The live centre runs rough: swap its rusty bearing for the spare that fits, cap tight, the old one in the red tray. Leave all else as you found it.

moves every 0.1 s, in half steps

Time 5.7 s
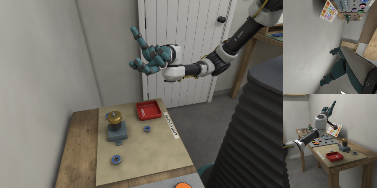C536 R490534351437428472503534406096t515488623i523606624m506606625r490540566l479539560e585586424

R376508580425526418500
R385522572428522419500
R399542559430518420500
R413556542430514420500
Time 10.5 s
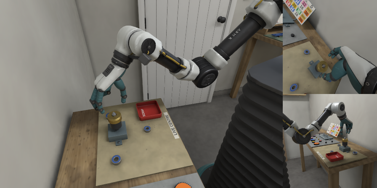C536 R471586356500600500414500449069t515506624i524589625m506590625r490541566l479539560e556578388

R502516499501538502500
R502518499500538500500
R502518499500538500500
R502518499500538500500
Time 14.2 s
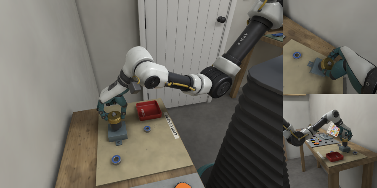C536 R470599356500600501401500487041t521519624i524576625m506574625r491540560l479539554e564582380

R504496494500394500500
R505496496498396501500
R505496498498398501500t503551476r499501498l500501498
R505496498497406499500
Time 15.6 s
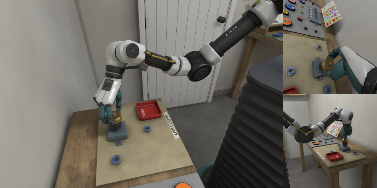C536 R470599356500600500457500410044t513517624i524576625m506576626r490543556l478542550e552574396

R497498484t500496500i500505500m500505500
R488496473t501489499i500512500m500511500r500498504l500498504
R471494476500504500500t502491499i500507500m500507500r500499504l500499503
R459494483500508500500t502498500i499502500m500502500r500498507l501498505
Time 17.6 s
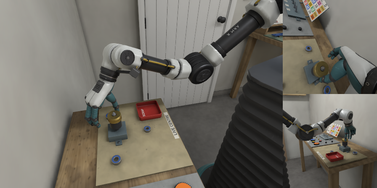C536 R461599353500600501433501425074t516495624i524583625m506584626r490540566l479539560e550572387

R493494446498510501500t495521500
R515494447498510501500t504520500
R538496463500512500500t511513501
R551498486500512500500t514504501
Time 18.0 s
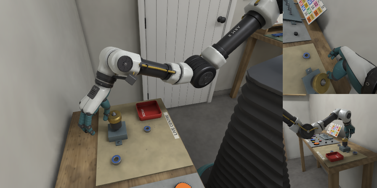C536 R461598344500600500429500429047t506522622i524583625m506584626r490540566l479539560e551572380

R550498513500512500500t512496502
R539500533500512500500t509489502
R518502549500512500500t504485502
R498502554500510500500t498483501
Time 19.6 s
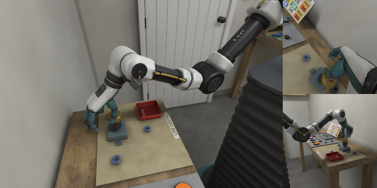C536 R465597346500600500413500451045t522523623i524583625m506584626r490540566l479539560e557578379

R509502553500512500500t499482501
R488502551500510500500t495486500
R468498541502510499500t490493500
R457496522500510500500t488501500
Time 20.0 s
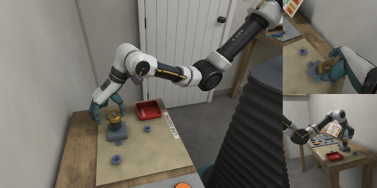C536 R465598356501600500409501458070t526499624i524583625m506584626r490540566l479539560e557578386

R453494497501510502500t488507500
R456494476499510503500t492512500
R474494457499510503500t500513500
R494494448499510503500t506512501
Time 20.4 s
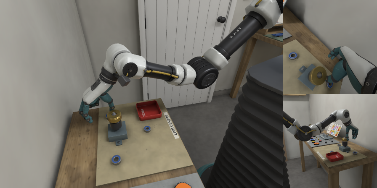C536 R457598355500600500407500464064t503505622i524583625m506584626r490540566l479539560e553574381

R520496451500512500500t512510501
R540498462500512500500t517503502
R552500485500514500500t517493502
R553502511500512500500t512486502
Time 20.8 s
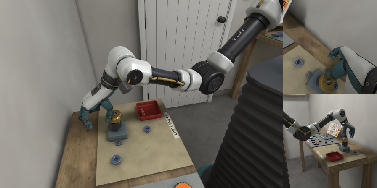C536 R461597347500600500405500470045t518523623i524583625m506584626r490540566l479539560e556576375

R538502535500512500500t504485501
R524500548500510500500t498487501
R525498539500510500500t495492500
R530498523500510500500
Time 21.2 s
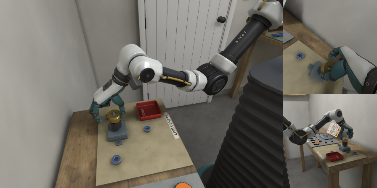C536 R467598355500600500403500477064t523505624i524583625m506584626r490540566l479539560e561581380

R526498508t493502500
Rt495504500
Rt496505500
hold
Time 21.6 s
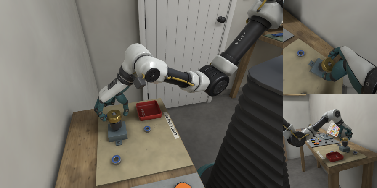C536 R470598356500600500402500480060t516508624i524583625m506584626r490540566l479539560e564582381

hold
Rt500505500i500495500m500495500
Rt500505500
Rt500505500i500495500m500495500
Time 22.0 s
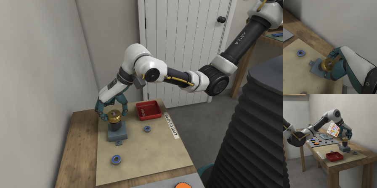C536 R470598356500600500402500480051t515514624i524579625m506580626r490540566l479539560e563582381

Rt500504500i500495500m500494500
Rt500504500i500495500m500494500
Rt500504500i500495500m500494500
Rt500507500i499497500m500497499l500500499
Rt501520496i499491498m500491496r500500497l500500498
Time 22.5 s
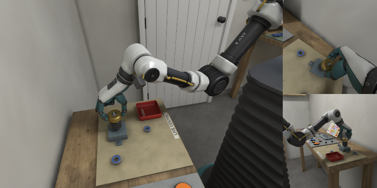C536 R470598356500600500402500480045t515516625i524576626m506576626r490540566l479539559e563582381

Rt503533491i498485496m500485494l500500497
Rt503535489i498483496m500483494r500500497
R504494498t503536489i498481496m500481494r500500497l501500497
R504490498t503535489r500500497
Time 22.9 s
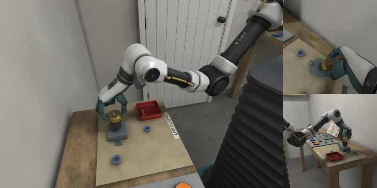C536 R470598356500600500402500480042t515518624i524575625m506575625r490540562l479539556e564582381

R502486499r500500497l501501498
R502486499m499481494r500500497l500500498
R504488498
Rr500501497l500500498
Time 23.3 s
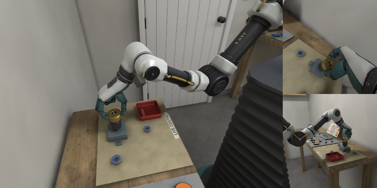C536 R470596356500600500402500480042t515518624i524575625m506575625r491540559l479540553e563582381

hold
R502494499
Rr499501499l500501499
R502486499
R502470499
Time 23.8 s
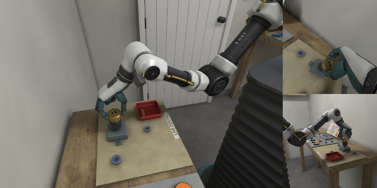C536 R470596356500600500402500480042t515518624i524575625m506575625r490542557l479541552e563582381

R508450494r500502499l500501499
R519436485500496500500
R536456468502490499500
R550500451500488500500
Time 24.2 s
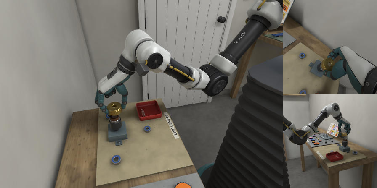C536 R473587353500600500403500477042t515518624i524575625m506575625r490543556l478542551e561580377

R558548445500486500500
R556576448500486500500
R546588457500486500500
R544594460500486500500
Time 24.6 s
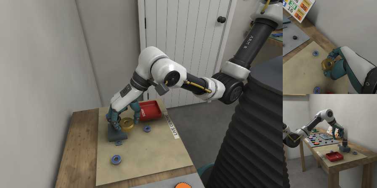C536 R483600343500600500405500468042t515518624i524575625m506575625r490543556l478542551e574586371

R538588467500488500500
R529574476500490500500
R518558485500494500500
R507540492
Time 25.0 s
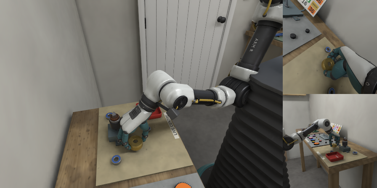C536 R489616338500600500408500462042t515518624i524575625m506575625r490543556l478542551e583589370

R503524497
R502510499
hold
hold
R504500500500498500500t501519496i499490498m500491498
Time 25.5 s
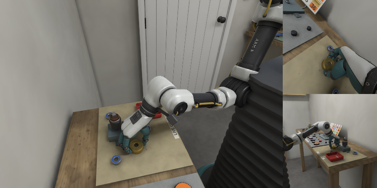C536 R489619338500600500408500461042t515518624i524575625m506575625r490543556l478542551e584590371

Rt500499500i500499500m500499500
Rt500498500i500502500m500502500
R502496499t500497500i500504500m500504500
R502484499t500492500i500510500m500510500r500499502l500499501
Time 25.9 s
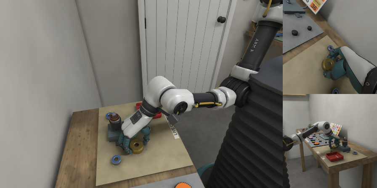C536 R489619338500600500408500461047t515515624i525577625m506577625r490543556l478542551e584590371

R500464500500502500500i499509500r500496504l501497503
R492442506501506502500t500496500i499504500m500503500r500499505l501498505
R483424516501510502500r500499503
R469414529499512503500t500501500i500498500r500501504l500500502
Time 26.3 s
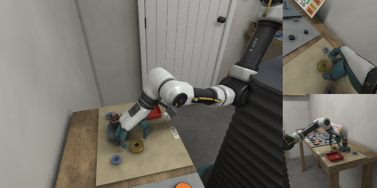C536 R487610339499600500407500464061t515509624i524585626m506584626r490541561l479539555e581589370

R459414541499514503500t500501500l500500503
R453418548499516503500t500501500r500501503
R450420549499516503500r500500502l500500503
R450440549501514502500
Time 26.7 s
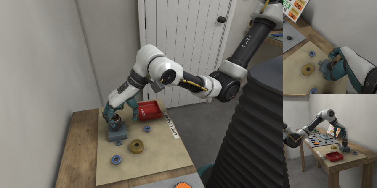C536 R478595348498600500404498473059t515510624i524583626m506583626r490542564l478539558e569585375

R452460548501512502500r500499501
R466490535501508502500r500499501
R482508519498506501500
R496514506
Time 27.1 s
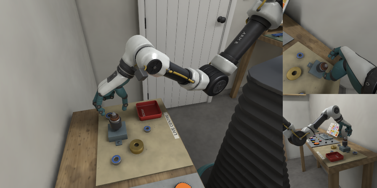C536 R470591356497600500402497480059t515510624i524583626m506583626r490540565l478539559e562582381

hold
R504498498501500502500
hold
hold
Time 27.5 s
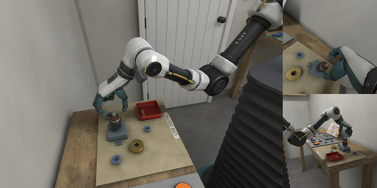C536 R470593356497600500402497480059t515510624i524583626m506583626r490540566l478539559e563582381

hold
R502512499t500505500i500495500m501495500
R502528499
R502534499t500505500i500495500m500495500
R502528499t500504500i500495500m500494500
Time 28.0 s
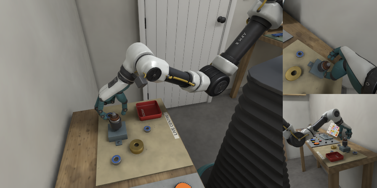C536 R470597356497600500402497480049t515514625i524578626m507579626r490540566l478539559e564583382

R502514499t500504500i500495500m500494500
Rt500504500i500495500m500494500
Rt500504500i500494500m500494500
Rt500504500i500494500m500494500
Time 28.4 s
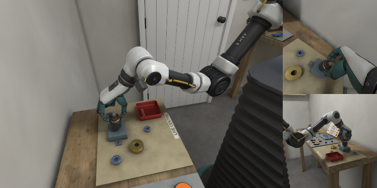C536 R470600356497600500402497480038t515519625i524572626m506571626r490540566l478539559e565584382

Rt500504500i500494500m500494500
Rt500505500i500497500m500499500
Rt500506499i499496499m500496498
Rt500507499m500496498r500500499l501500499
Rt500509498i499495498m500494498r500500498l501500498
Ri500495499
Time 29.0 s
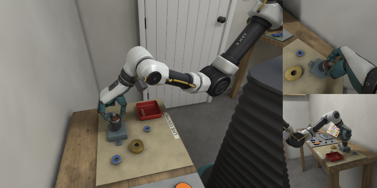C536 R470599356497600500402497480029t515523624i523567625m507567625r490540564l479539558e565583382

Rt501507499
Rr500500499
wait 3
R504498498
hold
R504496498
hold
R504496498
R504494498
hold
hold
R504492498t501507498i499496499m499494498l500501499
R504490498t502509498i499494499m499492498r500501499
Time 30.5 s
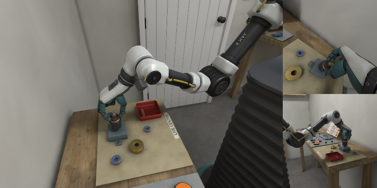C536 R470599356497600500402497480027t515525624i524566625m506567626r490540563l479540557e565583382

Rt502510498
R502488499t502511498i499493498m500491497r500500499l500500499
R504486498t502512497r500500499
R504486498t502514497i499493498m500490496l500500499
R504484498
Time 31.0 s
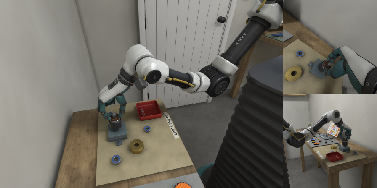C536 R470597356497600500402497480022t516527624i523563625m506563625r490541562l479540556e565583381

Ri499495499m500494498r499500499
R502494499t500507498i500497499m500493497
R502492499t500509497i500496499m500492497
Rt500510497l500500499
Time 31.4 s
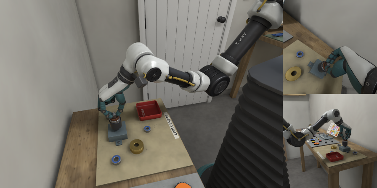C536 R470596356497600500402497480010t516534622i523558623m506558623r490541561l478540555e564583381

R502492499t500507498i499497500m500497500
R502490499t500508498i499496500m500497500
R502488499t500510497i499495499m500495499r500501499l501500500
R502490499t500512496i499494498m500494498
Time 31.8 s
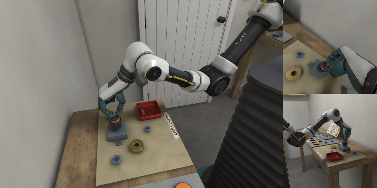C536 R470595356497600500402497480008t516534623i523557624m506557624r490541560l478540555e564583381

R502490499t501514496i499493498m500494498
R503490501t501515495m499493497r500500499l500500499
R503490501t501517494i499492497m499492497r500501498l500501498
R502490499t501518494i499491497m499491497
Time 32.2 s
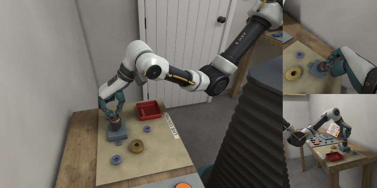C536 R470594356497600500402497480007t516535623i523556624m506556624r490542559l478541554e563582381

R502488499t501519493m500491496
R502488499t501521492i498490496m500490495
R502488499t501523491i498489496m500489495
Rt501524491
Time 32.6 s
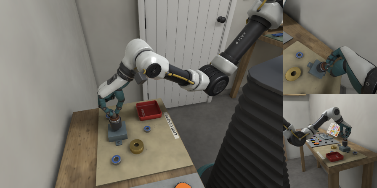C536 R470593356497600500402497480006t517535623i523555624m507556624r490542558l478541553e563582381

R504490498t502525490i498488496m499488494
R504490498
R502490499t502526488i497487494m498486492r500500499
R502492499t502527488m498485492l500500499
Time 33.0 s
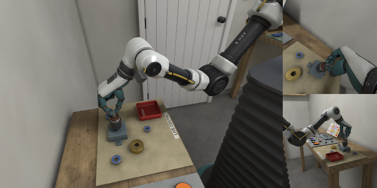C536 R470592356497600500402497480005t517535623i525554625m507556625r490542558l478541553e563582381

Rt502528487
Rt502529486r500501499
R502498499t502527486i496489495m499484491
hold
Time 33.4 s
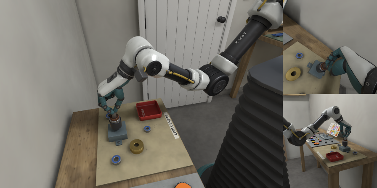C536 R470592356497600500402497480000t518541622i524552624m507556626r490543557l478541552e562582381

Rt501522490i497491496m498486492
R504500498t499498501i501506501m498504500r500498503l501500501
Rt498476505i502520502m499524503r500497506l501498506
Rt498467505i501525501m500526503r500499504l500498504
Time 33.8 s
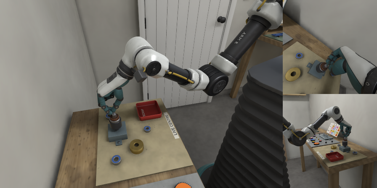C536 R470592356497600500402497480002t516541621i524559625m506557623r490541560l479540554e562582381

Rt499471503i500521500m500523502r500500502
Rr500500502l500500502
Rt500495500
Rt500499500i500501500r500500502
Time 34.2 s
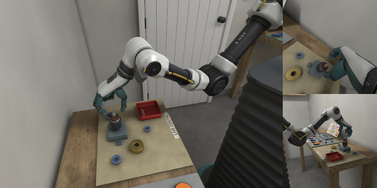C536 R470592356497600500402497480052t515513624i524580625m506580625r490541563l478539557e563582381

R502494499m500501500r500500502l501500502
R502492499r500500502
R502490499
hold
